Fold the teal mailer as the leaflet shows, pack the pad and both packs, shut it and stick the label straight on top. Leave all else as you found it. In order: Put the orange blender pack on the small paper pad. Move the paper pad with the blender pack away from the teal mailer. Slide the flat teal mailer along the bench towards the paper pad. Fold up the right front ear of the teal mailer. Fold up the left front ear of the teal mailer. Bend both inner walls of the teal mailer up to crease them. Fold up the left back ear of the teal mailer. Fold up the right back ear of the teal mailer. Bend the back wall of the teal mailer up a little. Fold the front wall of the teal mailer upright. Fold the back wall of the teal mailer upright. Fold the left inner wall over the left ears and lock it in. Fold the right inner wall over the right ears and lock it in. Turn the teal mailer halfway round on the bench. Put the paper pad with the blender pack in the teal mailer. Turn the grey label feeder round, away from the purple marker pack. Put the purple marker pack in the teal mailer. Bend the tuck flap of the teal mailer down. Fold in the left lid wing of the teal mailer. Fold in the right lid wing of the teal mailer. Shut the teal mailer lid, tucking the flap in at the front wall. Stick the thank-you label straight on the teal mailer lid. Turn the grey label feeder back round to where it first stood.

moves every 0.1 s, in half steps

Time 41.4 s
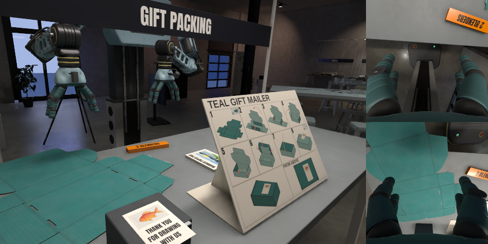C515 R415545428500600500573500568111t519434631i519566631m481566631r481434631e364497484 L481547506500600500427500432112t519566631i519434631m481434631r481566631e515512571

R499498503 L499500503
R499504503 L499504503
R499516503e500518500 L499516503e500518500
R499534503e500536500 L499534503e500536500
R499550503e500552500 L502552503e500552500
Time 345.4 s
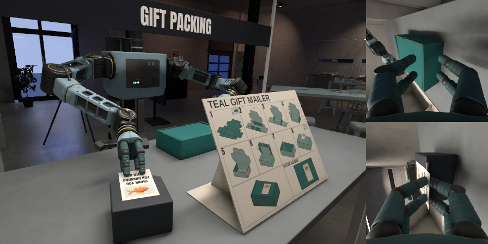C515 R474572377532534411488594532000t519496629i519505630m481505630r481495629e391524452 L538567510439562450548579539038t518527631i519473631m481473631r481527631e551536612

R500472500506500501500
R501458497511500502500
R502448489515500504500
R505438482516500506500
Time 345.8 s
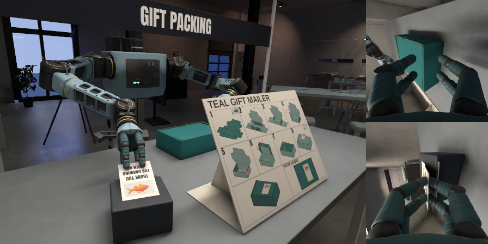C515 R475565375531540414486592538000t519496629i519505630m481504630r481495629e390521452 L538567510439562450548579539038t518527631i519473631m481473631r481527631e551536612

R508426476516500506500
R512420471516500506500
R512416468518500505500
R510416469518500505500
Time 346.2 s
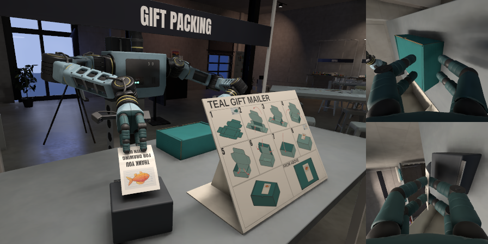C515 R476552370529550418483587547000t519496629i519505630m481504630r481495629e393514451 L538567510439562450548579539038t518527631i519473631m481473631r481527631e551536612

R509420477516500506500
R504432485515500504500e532462500
R503454493509500503500t499528480i500460463r500539465
hold
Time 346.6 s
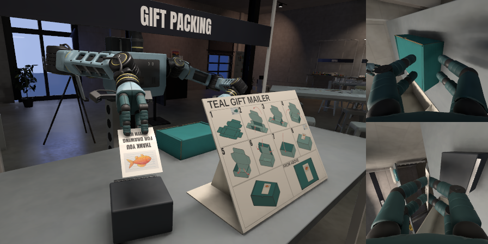C515 R478542367528557423481582554000t519496629i519505630m481504630r481495629e397508451 L538567510439562450548579539038t518527631i519473631m481473631r481527631e551536612

hold
hold
hold
hold
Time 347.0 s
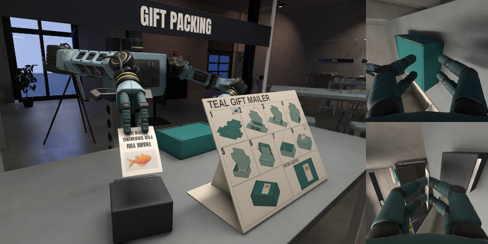C515 R478542367528557423481582554000t519496629i519505630m481504630r481495629e397507451 L538567510439562450548579539038t518527631i519473631m481473631r481527631e551536612

hold
R497500502
hold
hold
R498498504
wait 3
Re503518498
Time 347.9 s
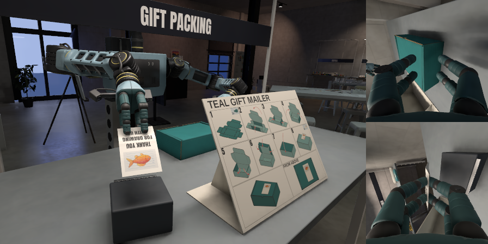C515 R477542367528557423481582554000t519496629i519505630m481504630r481495629e397507451 L538567510439562450548579539038t518527631i519473631m481473631r481527631e551536612

Re505530497
R498500501e505544497
R498500501500500500500e507548500 Le501506497
Re510550501 L498498501e501502497
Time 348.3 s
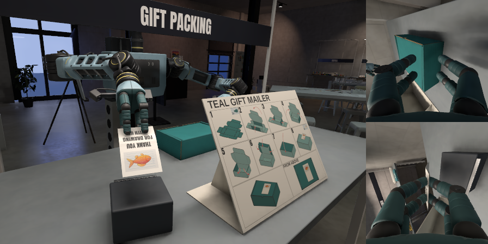C515 R477542367528557423480582554000t519496629i519505630m481504630r481495629e397513451 L538567510439562450548579539038t518527631i519473631m481473631r481527631e551537612

Re510544501
hold
hold
hold
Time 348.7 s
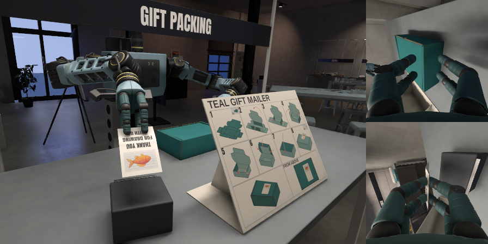C515 R477542367528557423480582554000t519496629i519505630m481504630r481495629e398519451 L537567510439562450548579539038t518527631i519473631m481473631r481527631e551536612

hold
R505488521 L499496498502500499500t500495500i500505500m500505500r500496500
R509480542497496499500 L500492493505502497500
R518478570497494499500 L499490488507502496500t500494500i500505500m500505500r500496500
R523486588499492498500 L500488486507502496500t500494500i500505500m500505500r500496500
